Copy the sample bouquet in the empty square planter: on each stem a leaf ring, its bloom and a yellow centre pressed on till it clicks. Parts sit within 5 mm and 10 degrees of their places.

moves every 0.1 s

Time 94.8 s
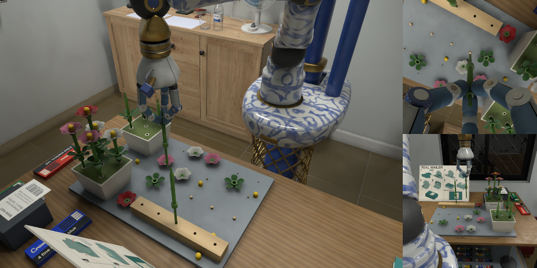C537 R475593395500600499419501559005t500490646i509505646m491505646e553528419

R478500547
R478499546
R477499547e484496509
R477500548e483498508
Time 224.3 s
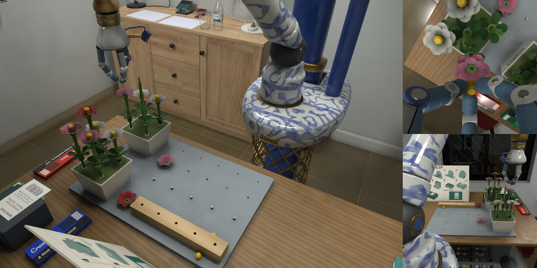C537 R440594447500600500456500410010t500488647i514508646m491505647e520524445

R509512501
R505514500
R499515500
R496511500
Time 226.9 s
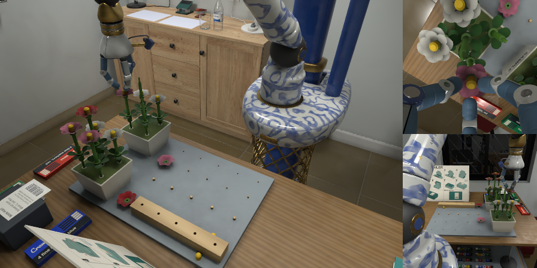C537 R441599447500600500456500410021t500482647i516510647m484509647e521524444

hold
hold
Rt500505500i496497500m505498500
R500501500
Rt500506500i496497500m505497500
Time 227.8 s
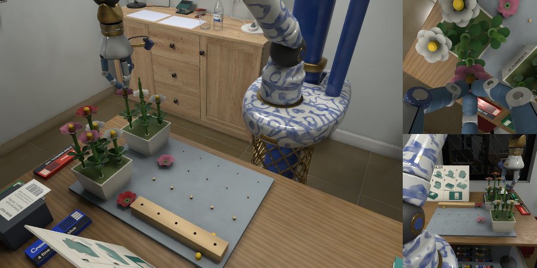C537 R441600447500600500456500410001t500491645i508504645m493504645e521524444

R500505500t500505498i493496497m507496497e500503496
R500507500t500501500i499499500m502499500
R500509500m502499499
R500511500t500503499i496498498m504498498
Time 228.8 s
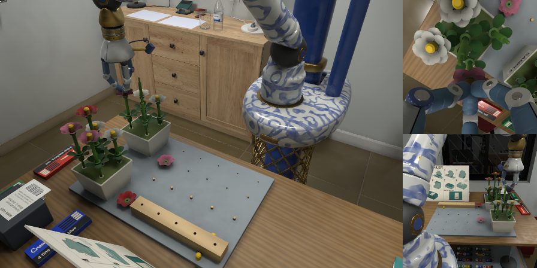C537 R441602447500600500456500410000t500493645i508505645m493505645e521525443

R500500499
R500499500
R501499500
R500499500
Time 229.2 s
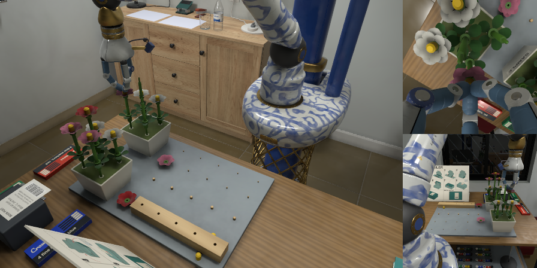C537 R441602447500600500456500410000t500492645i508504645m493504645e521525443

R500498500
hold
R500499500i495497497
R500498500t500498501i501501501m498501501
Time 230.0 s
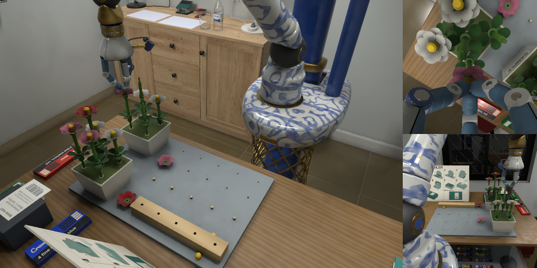C537 R441601447500600500456500410002t500491646i508505646m492505646e521525444

hold
hold
R500489500t500495501i504502501m496502501
R499478500t500491501i508504501m492504501
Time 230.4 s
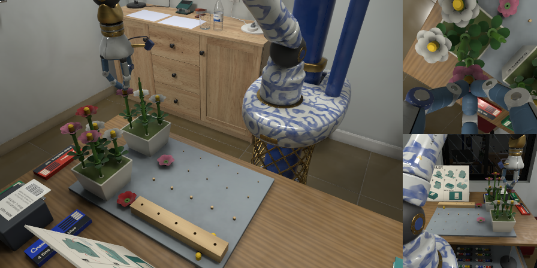C537 R441599447500600500456500410004t500490647i509505646m491505646e521524444

R496476500t500492500
R493480499
R494489499m498501500
hold
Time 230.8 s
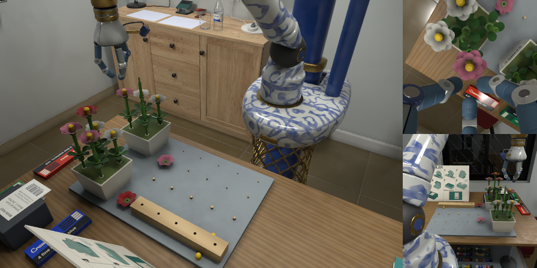C537 R439590447500600500456500410020t500482647i516509647m484509647e520525445

hold
hold
R503490498500499500500t500495500i504503500m495503500
R507482496500498500500t500489500i509506500m491506500
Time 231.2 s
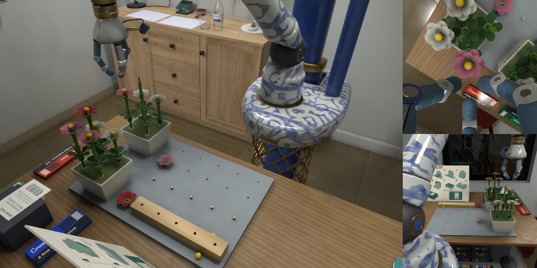C537 R440588446500600500457500410025t500479647i517510647m482510647e520524446

R514488491500495500500t500485500i514508500m487508500
R522500485500493500500t500483500i516509500m485509500
R530510479500490500500t500486500i514508500m487508500
R536516476500488500500m491505500e531486496
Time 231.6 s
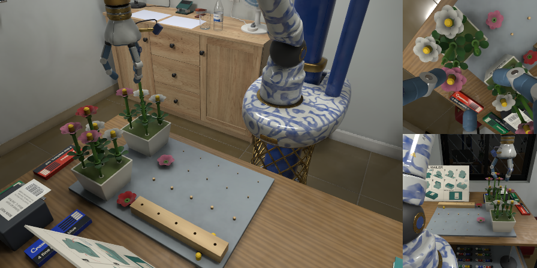C537 R451589438500600500469500405063t500460647i534520647m466520647e529518445

R538519474500487500500e530487497
R538523474500487499500
R533531478500488499500
R527538482500490500500
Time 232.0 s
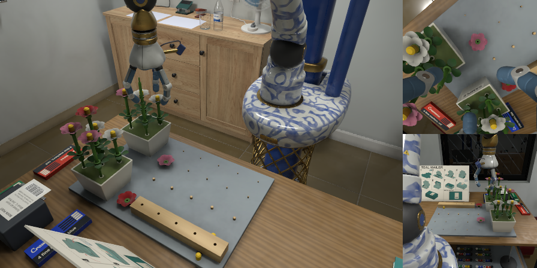C537 R466602428500600500488500401069t500458647i537521647m464521647e541514445

R518545487500494500500
R511550493500497499500
R504552498
R501552500e485517481
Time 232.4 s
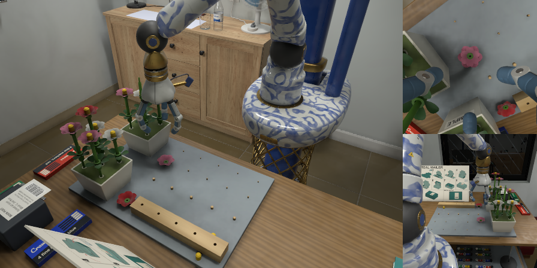C537 R470624425501600500492500400069t500458647i537521647m463521647e538517439

R500552501
R500549500
R500539501
R500527501
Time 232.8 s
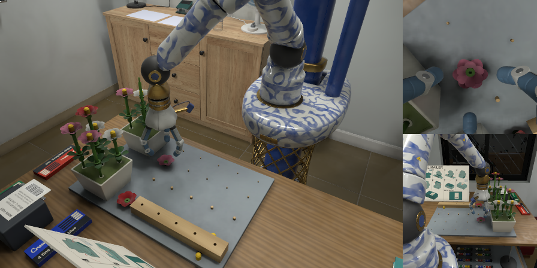C537 R470643425501600500492501400069t500458647i537521647m463521647e530526433

R500515500
hold
hold
hold
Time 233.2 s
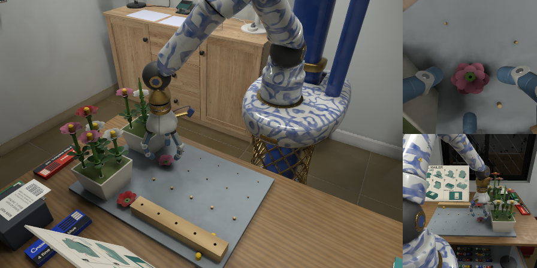C537 R470646425501600500492500400069t500458647i537521647m463521647e529527432

R500504500500499500500t500503500i497498500m503498500
R500509500t500505500i495497500m505497500
R500513500500499500500t500505500
R499514500t500505500i495497500m505497500
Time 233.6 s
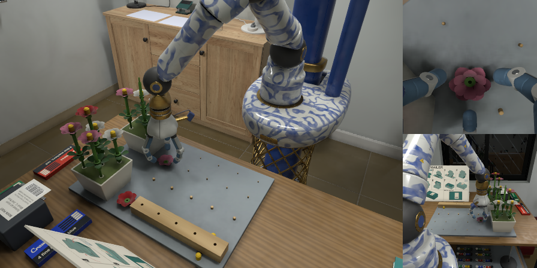C537 R470650425501600500493500400059t500462647i533519647m468519647e527529431

R499512500500499500500t500505500i495497500m505497500
R500509500t500505500i495497500m505497500
R500505500t500505500i495497500m505497500
Rt500505500i495497500m505497500
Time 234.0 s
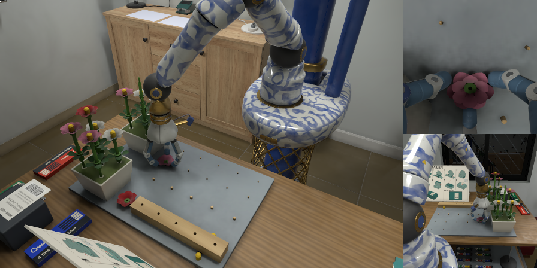C537 R470654425501600500494500400046t500469647i527516647m473515647e525531430

Rt500505500i495497500m505497500
Rt500501499i498499499m502499499
Rt500503499i494497498m505497498
hold
Ri495497498
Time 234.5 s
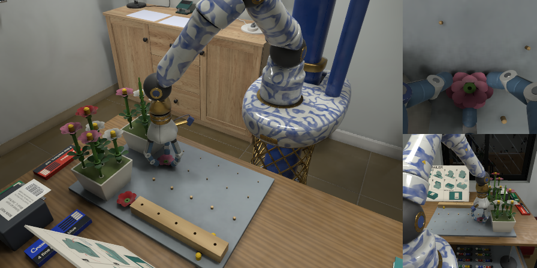C537 R470654425501600500494500400043t500470647i526515647m474514647e525531430

hold
R500498500
R500486500i497498499m504498499
R500472500t500502499i497499499m504499499e515486504
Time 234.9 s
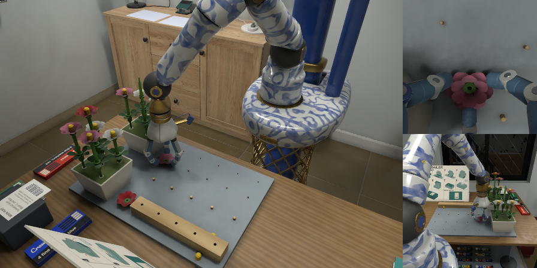C537 R470651425501600500494500400043t500470647i526514647m474514647e526530431

R501459500m503499499e520481507
R500450500e523477512
R500447500500500500500e522478515
R499446500i497498499e520480517
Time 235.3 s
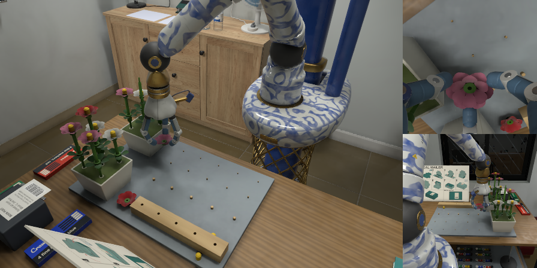C537 R470631425500600500494500400044t500470646i526515647m474515647e536520436

R497445501e517483517
R494447504501502500500e512487515
R487449509501505500500e505492512
R479452513500508499500i497499499
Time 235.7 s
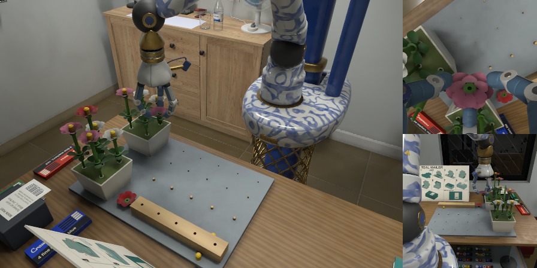C537 R467607427500600500490500400044t500470646i526515647m474515647e541514443

R472459518500510499500m502498499
R468466521501511500500
R472474519501510500500
R479482514500507500500
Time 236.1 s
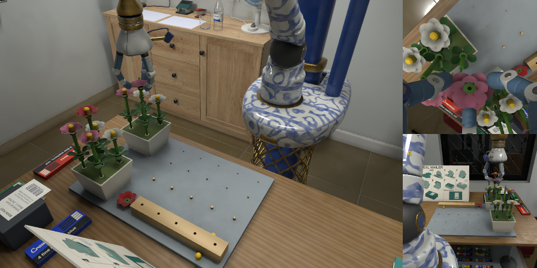C537 R455591435500600500476500403044t500470646i526515647m474514647e535516445

R489491507500504500500
R496497502
hold
hold
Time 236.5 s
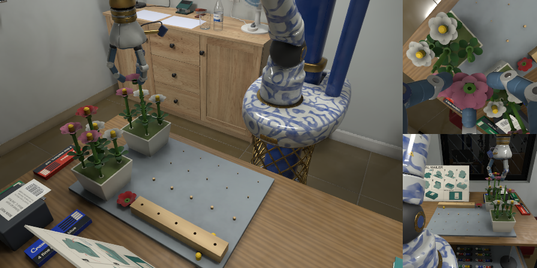C537 R452589437500600500472500404044t500470646i526515647m474514647e533517445

R503507502
R507514502
R508518502
R507520502
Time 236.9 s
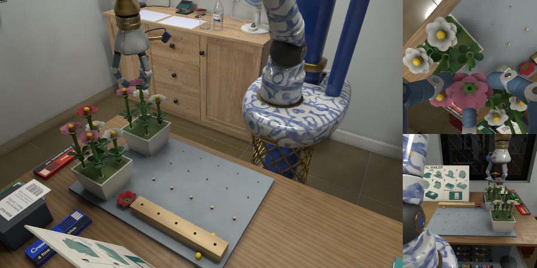C537 R455594438500600500472500404044t500470646i526515647m474514647e534516445

R504518502
R502514501i498498500m503499500
R501507500
R500502500
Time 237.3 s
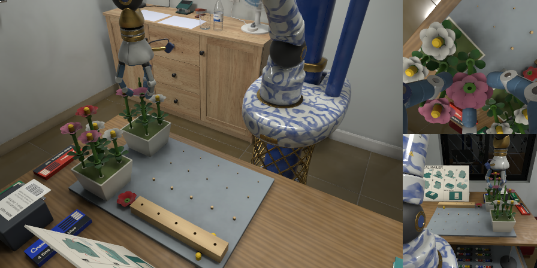C537 R456600438500600500472500404044t500470646i526515647m474515647e534517445

hold
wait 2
R499501500
R499502499
R499502499
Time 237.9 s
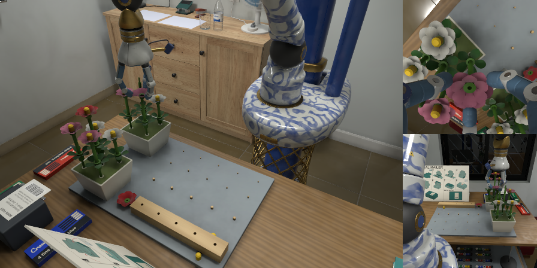C537 R455601438500600500472500404044t500470646i526515647m474515647e533517444

R499502499
R499503500
R499503500
R500503500e500502496
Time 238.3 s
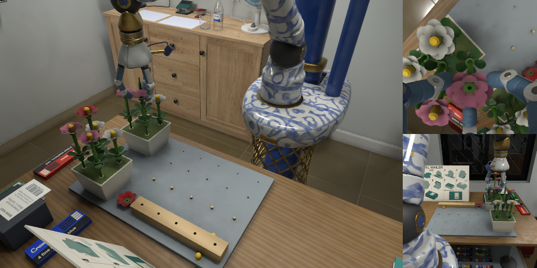C537 R455602438500600500472500404044t500470646i526515647m474515647e533517444

R501504500
R501504500
R500504501
R500505501
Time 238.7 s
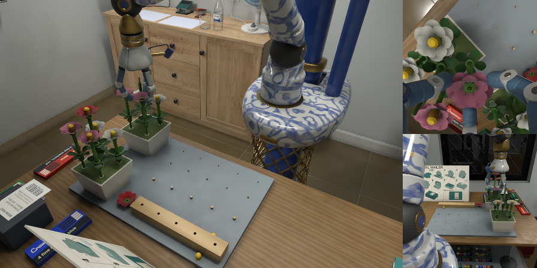C537 R455604438500600500472500404044t500470646i526515647m474515647e533518443

R500505500
hold
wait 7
R500499500t500501500i499500499m501499499
Rt500501500i499500500m501500500
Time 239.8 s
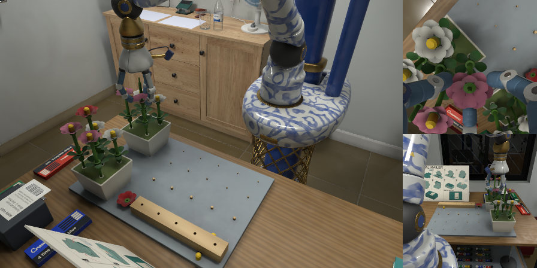C537 R455605438500600500472500404044t500470646i526515647m474515647e532518443

Rt500499500i501500500m499501500
Rt500498500i502501500m498501500
Rt500497500i502501500m498501500
Rt500496500i504502500m496502500
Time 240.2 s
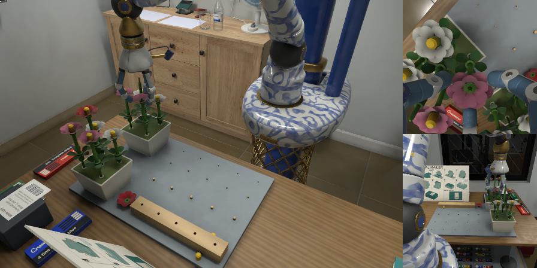C537 R455605438500600500472500404048t500468647i528516647m473516647e532518443

Rt500498500i503502500
R500498500i501501500
R501488500m500500499
R502479499
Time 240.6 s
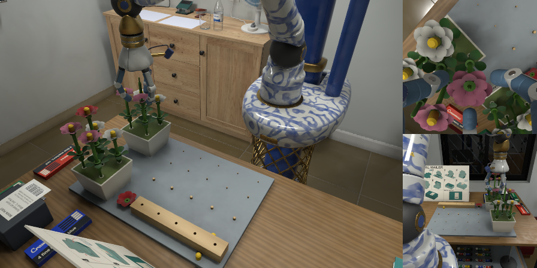C537 R455603438500600500472500404053t500465647i530517647m470517647e533518443

R507480493500501500500i500500499
R513486486500502500500
R519500478500502500500
R524513473500502500500
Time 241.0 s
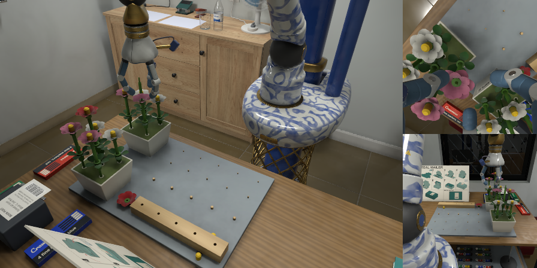C537 R460598432500600500470500405053t500465647i530517646m471517646e538515444

R528521469500503499500
R531523466500504500500
R532524464500504500500e517502487
R531523464499503500500e515504484
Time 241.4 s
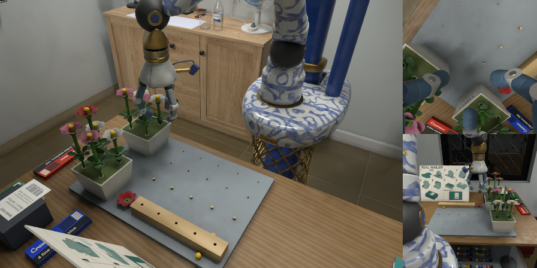C537 R474608417500600501465501406053t500465647i530517646m471517646e546515439

R528524462499504500500
R527525461500504500500
R525525459500504499500
R522525458499503499500
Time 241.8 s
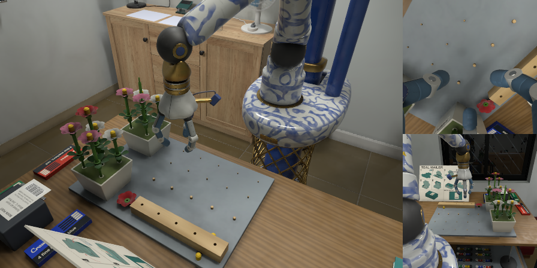C537 R486619400500600501459501409053t500465647i530517646m471517646e551519430

R518524457499503500500
R516525456499504500500
R513525454499504500500
R510524454499504500500
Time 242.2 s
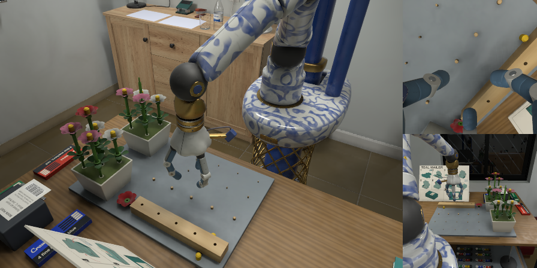C537 R493630380500600501454501411053t500465647i530517646m471517646e552528419

R509524454499504500500e501531473
R508524453499503500500e500534473
R507523452499503500500
R506522455498503500500
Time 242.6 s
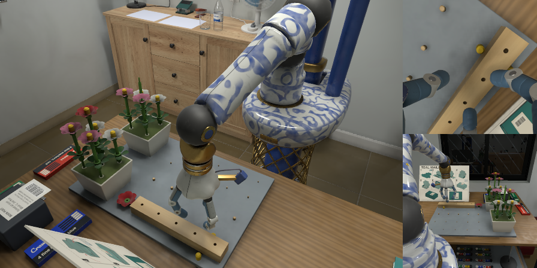C537 R496641359501600501449502414053t500465647i530517646m471517646e551544407

R504519464498503501500
R503513475499502501500
R502506487499501500500
R500501496
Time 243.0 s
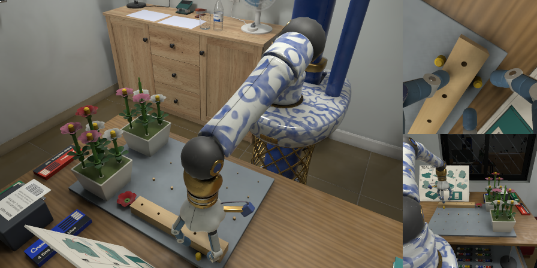C537 R498647347500600501446501416053t500465647i530517646m471517646e550554402

hold
hold
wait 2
R499499500
hold
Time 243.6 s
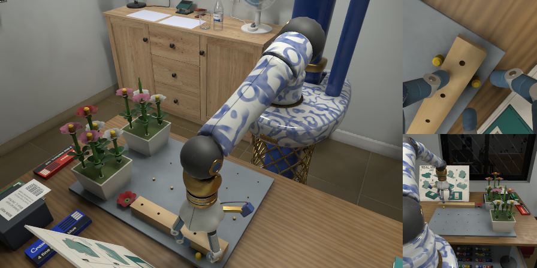C537 R498647347500600500446500416053t500465647i530517646m471517646e549554402

hold
hold
Rt500508503i493496500m507496500
Rt500515499
Rt500524491
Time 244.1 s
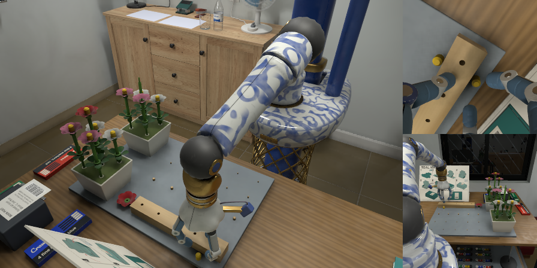C537 R498647347500600500446500416041t500473648i526515646m475514646e549554402

Rt500526487m502499500
Rt500524484
Rt500519486
Rt500516487
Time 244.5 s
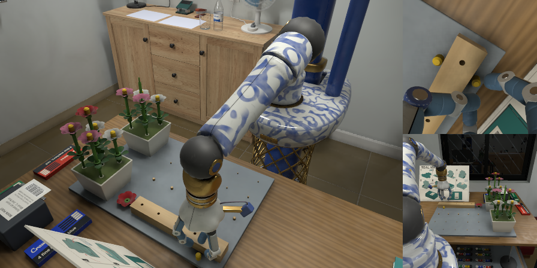C537 R498647347500600500446500416024t500506628i523513646m477513646e549554402

Rt500514489
Rt500512490
Rt500512484
Rt500511486
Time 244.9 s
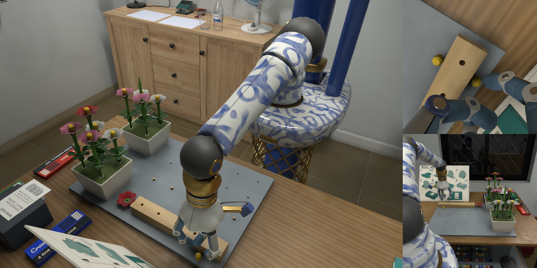C537 R498647347500600500446500416035t500523612i523513646m477513646e549554402

Rt500507490
R499501500t500501497
R497508500t500499500
R495516499t500499500
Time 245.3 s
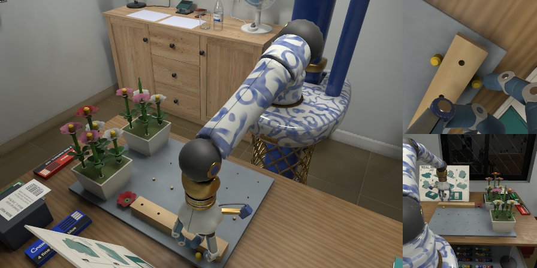C537 R497649347500600500446500416037t500526607i523513646m477513646e549555402

R496518499t500500498
R499516500
R500508500
R500502500t500500498
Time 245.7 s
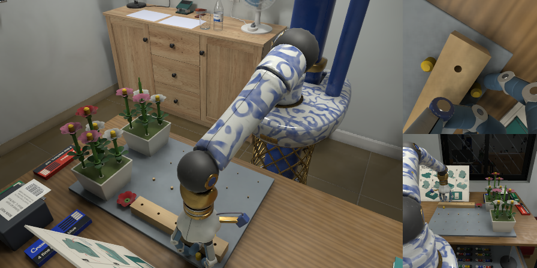C537 R496655347500600500446500416037t500526604i523513646m477513646e547559401

Rt500501498
Rt500501497
hold
Rt500500498
Rt500500498i497499501m503499501
hold
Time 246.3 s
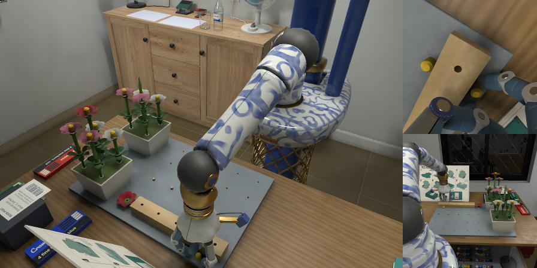C537 R496655347500600500446500416037t500527600i523513647m477513647e547559401

Rt500501501
Ri498498501m502498501
Rt500501502i498498500m502498500
Ri498498500m502498500
Ri497499501m503499501
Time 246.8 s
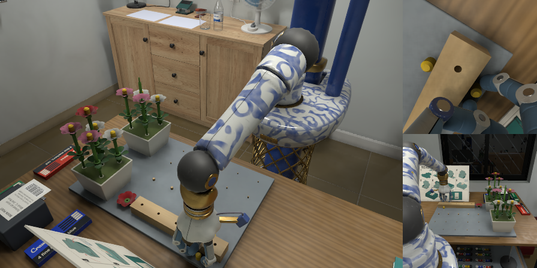C537 R496655347500600500446500416032t500528602i519511648m481511648e547559401

Ri497499500m503499500
Ri497499500m503499500
Rt500500499i497498500m502498500
Rt500499500m502498500
Rt500500501i498498500m502498500
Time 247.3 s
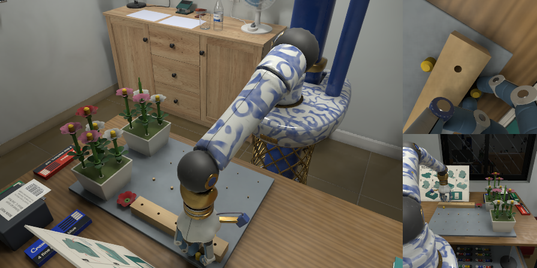C537 R496655347500600500446500416026t500528602i515509648m484509648e547559401

Rt500500501i497498500m503499500
Rm503499500
Ri497499500m503499500
Rt500500499i495498498m504497498
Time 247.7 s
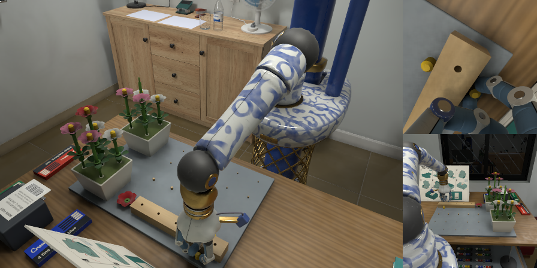C537 R496655347500600500446500416023t500528603i513507649m487508649e547559401

Ri496499500m503498500
hold
Rt500500501
Rm504500499
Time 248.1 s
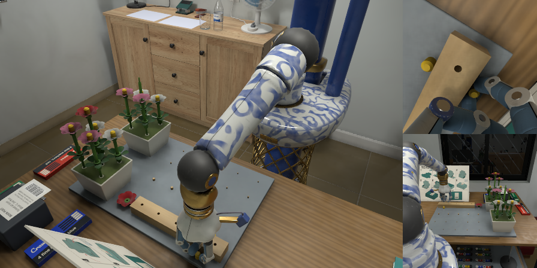C537 R496654347500600500446500416022t500528602i513507649m487507649e547559401

Ri497499499
hold
hold
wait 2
R500489501
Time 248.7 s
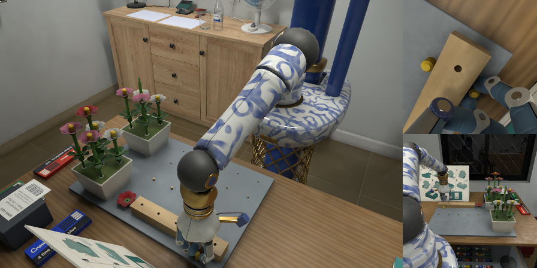C537 R496654347500600500446500416022t500529603i513506649m487507649e547559401

R499476503
R496466510
R492462519500499500500e504473512
R487466528e503472514
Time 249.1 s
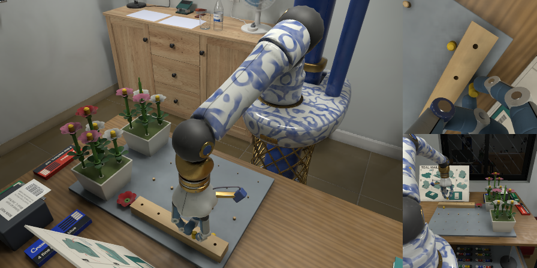C537 R494639353500600499447500415022t500528603i513506649m487507649e549549405

R484473535501499500500
R481477539501499500500
R481478541501498500500
R481478542
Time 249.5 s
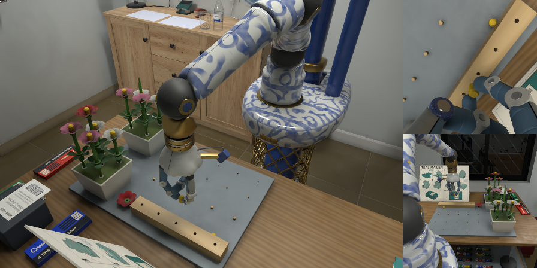C537 R486629370500600500449500414022t500529603i513506649m487507649e548536413

R480478543501499500500
R480478543501498500500
R481478543e495483519
R481479543501499500500e495485518
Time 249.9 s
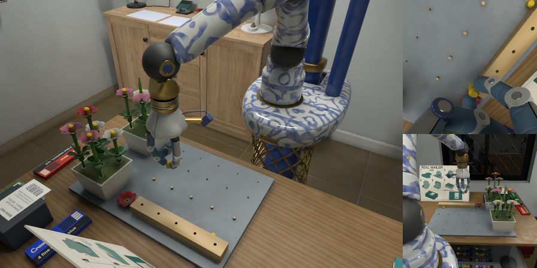C537 R478619389500600500450500413022t500528603i513506649m487507649e545527422

R480479542501498500500e493486519
R480479542e492488519
R481478542501499499500e493489519
R481478543e492489519
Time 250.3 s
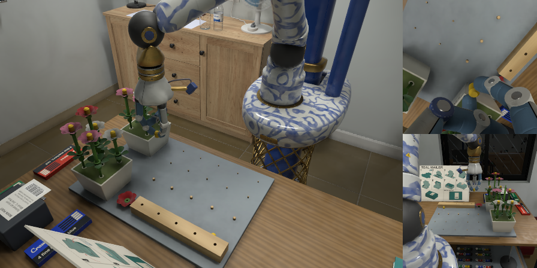C537 R470611406500600500452500412022t500528603i513506649m487507649e542521431

R481479542500498500500e492490518
R481479542
R481478542501499500500
R480478542501499500500
